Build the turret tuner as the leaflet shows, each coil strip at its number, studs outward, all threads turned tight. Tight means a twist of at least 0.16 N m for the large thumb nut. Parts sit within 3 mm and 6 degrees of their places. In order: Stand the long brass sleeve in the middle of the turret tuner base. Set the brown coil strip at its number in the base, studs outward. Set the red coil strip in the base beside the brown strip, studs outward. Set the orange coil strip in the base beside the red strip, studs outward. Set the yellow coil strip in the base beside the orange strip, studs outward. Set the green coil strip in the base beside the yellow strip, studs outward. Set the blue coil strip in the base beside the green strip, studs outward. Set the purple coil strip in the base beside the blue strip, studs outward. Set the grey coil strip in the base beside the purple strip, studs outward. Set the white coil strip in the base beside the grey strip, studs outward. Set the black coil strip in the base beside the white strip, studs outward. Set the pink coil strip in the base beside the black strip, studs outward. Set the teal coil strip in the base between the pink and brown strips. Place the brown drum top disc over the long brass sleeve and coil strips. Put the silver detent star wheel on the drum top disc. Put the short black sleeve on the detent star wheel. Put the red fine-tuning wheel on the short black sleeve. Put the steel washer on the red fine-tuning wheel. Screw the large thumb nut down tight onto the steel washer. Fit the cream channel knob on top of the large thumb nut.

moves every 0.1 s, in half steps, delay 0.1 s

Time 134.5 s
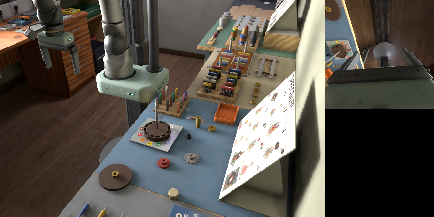C535 R410609467500600500408500539110e437530551

hold
R500494500
R500480500e500482500
R500464500e500464500
R500454500e500456500
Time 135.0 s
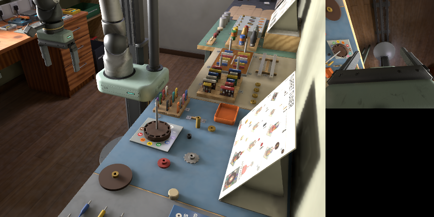C535 R410605467500600500408500539110e437529551

R500452500e500458503
R500456500e500460500
R499462501e500460500
R500472500e500460497
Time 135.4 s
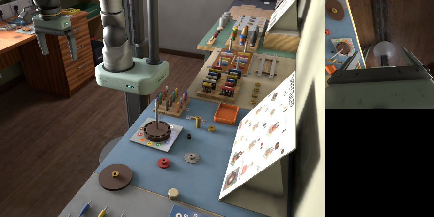C535 R410594467500600500408500539110e437517551

Re500476497
hold
hold
hold
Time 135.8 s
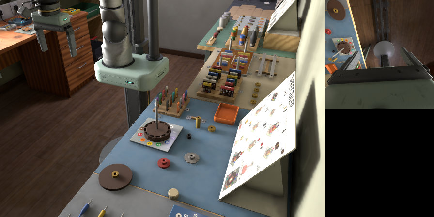C535 R410593467500600500408500539110e437514551

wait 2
B501500503
B502500508
B504500514
B506500519
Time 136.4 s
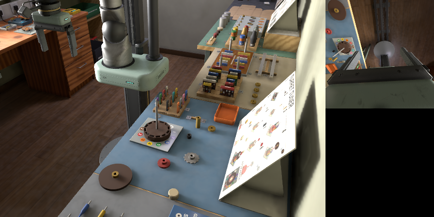C535 R411593466500600500407500538110e437514550

B508500525
B509500531
B511499536
B513498540
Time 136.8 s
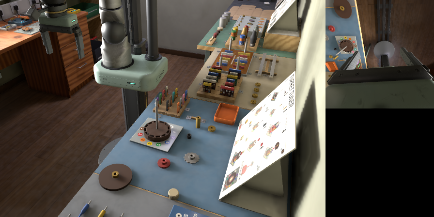C535 R418593461500600500405500531110e438514547

B516498545
B518498550
B520497555
B522495559
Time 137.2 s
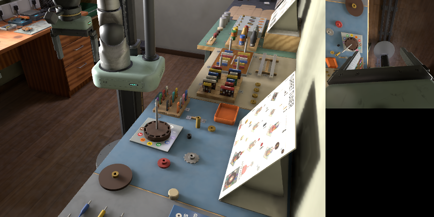C535 R433593451500600500401500515110e439514538

B524493563
B526491567
B528490570
B529488572
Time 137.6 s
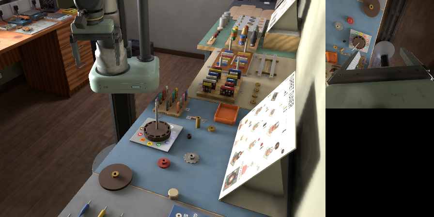C535 R449593442500600500400500498110e440514530

B530484575
B531481578
B532479580
B531477581
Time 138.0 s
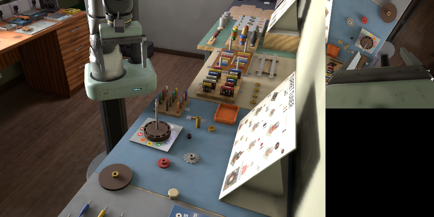C535 R470593435500600500403500475110e441514518

B530474582
B529472583
B527469584
B525467583
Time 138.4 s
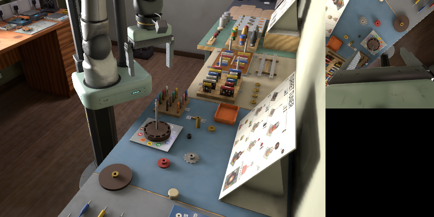C535 R490593432500600500413500451110e440514505

B523466583
B521466583
B518466581
B514465579
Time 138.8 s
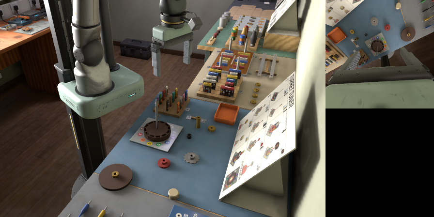C535 R505593435500600500428500430110e438514493

B512466578
B510467576
B507469573
B504471570
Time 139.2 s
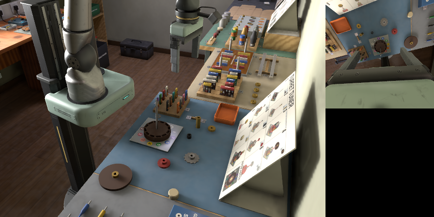C535 R514593444500600500447500415110e436514484

B502473567
B502475563
B500477559
B498479555
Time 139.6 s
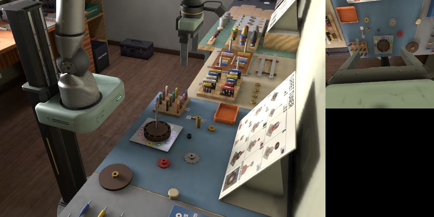C535 R518593456500600500466500406110e433514478

B499482551
B498484546
B497487541
B498489536
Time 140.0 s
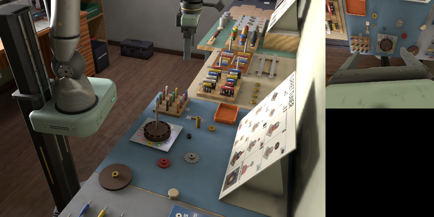C535 R518593466500600500482500402110e430514475

B498491531
B498492526
B498494521
B498496515
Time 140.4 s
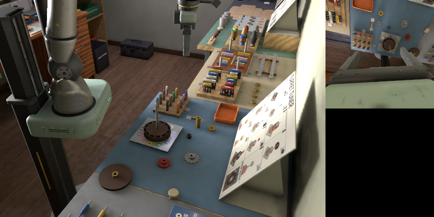C535 R516593474500600500492500400110e428514473

B499498509
hold
hold
hold
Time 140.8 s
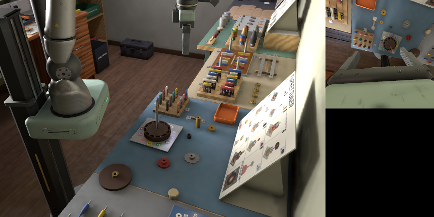C535 R516593476500600500495500400110e428514473

R500502500
R500512500e500512500
R500526500e500526500
R500536500e500536500
R500544500e500540500
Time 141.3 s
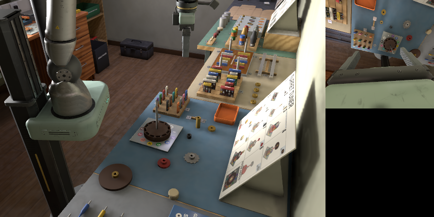C535 R516596476500600500495500400110e428517473

R500550500e503542500
R500546500e501540501
R500540500e500540500
R500538500e500540500
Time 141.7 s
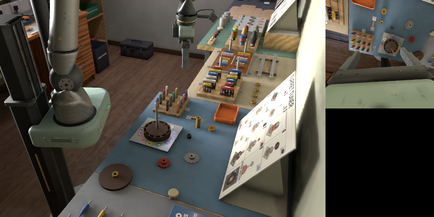C535 R516607476500600500495500400110e428528473

R500540500e500540500
R500540500e500540500
R500540500e500540500
R500538500e500540500
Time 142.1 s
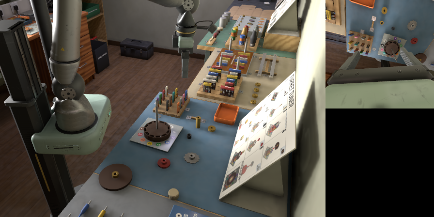C535 R516615476500600500495500400110e428535473

R500540500e500540500
R500540500e500540500
R500540500e500540500
R500538500e499540499
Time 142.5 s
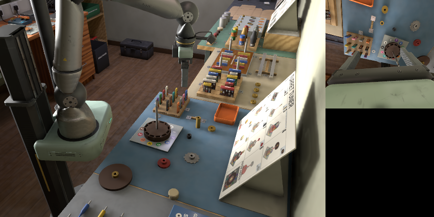C535 R516624476500600500495500400110e428544473

R500534500e497540500
R500524500e497538500
R500512500e497522500
hold
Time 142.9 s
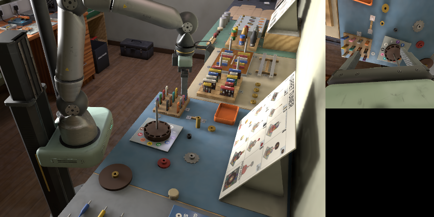C535 R516631476500600500495500400110e428552473

hold
hold
hold
R501504501
